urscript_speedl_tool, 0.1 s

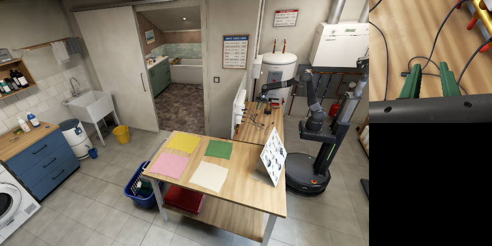R 717 1062 1738, -36 84 -40, -75 -1 66, 27. Base. Camera 1252, -5 56 83, 100 9 0

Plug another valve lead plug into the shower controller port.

speedl(in_tool([-0.055, -0.076, 0.090, 0.77, 0.00, -1.17]), a=5)
rq_move(193)
set_base([0.000, 0.000, 0.00])
